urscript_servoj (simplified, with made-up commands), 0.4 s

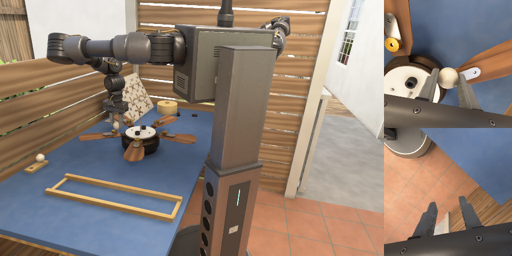R joints 115 52 -122 125 -72 6 56, 426 -349 1067, 0 0 -100, 97 24 0, 40. L joints 86 60 -112 127 -70 -17 -65, 364 371 933, 0 1 -100, 64 77 1, 33. Torso joints 841. Base. Camera -854 598 1436, 81 -43 -39, -45 -89 6
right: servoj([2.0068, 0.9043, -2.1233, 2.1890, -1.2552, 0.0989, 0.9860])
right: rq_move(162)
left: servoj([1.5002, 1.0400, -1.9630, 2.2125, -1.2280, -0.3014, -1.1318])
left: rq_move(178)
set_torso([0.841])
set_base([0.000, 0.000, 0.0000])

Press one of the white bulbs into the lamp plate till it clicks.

right: servoj([2.0115, 0.9040, -2.1217, 2.1921, -1.2575, 0.1033, 0.9896])
left: servoj([1.4932, 0.8054, -1.9593, 2.2733, -1.2628, -0.3234, -0.8547])
left: rq_move(205)
set_torso([0.839])
set_base([0.000, 0.000, -0.0004])
